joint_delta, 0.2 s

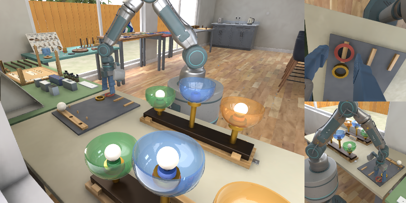R joints 28 33 112 7 39 -52, 471 -210 48, -3 10 -99, -32 94 10, 68. Torso joints 119. Base. Camera 737 805 484, -43 -79 -44, -88 47 1

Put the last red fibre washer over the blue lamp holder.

R498512502502486499500 B500500500
